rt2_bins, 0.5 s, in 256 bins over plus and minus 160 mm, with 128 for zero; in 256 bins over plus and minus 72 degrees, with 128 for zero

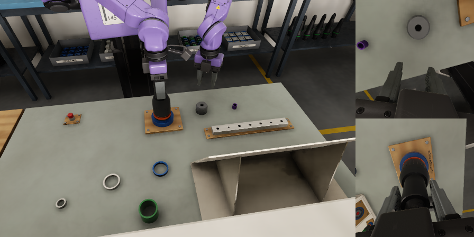R 483 63 154, 0 1 -100, -99 11 0, 52. L 410 255 92, 0 0 -100, -57 -82 0, 42. Base. Camera 1044 -5 601, -67 15 -72, 23 97 -2

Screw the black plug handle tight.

0 128 127 127 127 127 180 113 128 128 128 128 128 128 141 128 128 128
